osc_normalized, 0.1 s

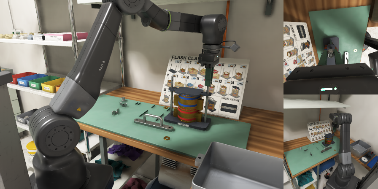R 461 -455 210, 0 0 -100, -95 32 0, 22. Base. Camera -401 -358 448, 92 20 -33, 20 -98 -2

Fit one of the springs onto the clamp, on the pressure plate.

[0.001, 0.001, -0.046, 0.000, 0.000, 0.000, 1.00, 0.000, 0.000, 0.000]
